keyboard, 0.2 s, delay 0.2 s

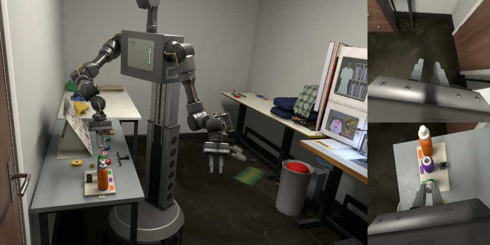R -362 581 1295, 17 91 -38, -91 0 -40, 15. L 190 565 1092, 2 77 -64, -100 0 -3, 28. Base. Camera 750, 3 31 95, 100 -9 0

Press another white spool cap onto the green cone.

R> a1 f4 x7
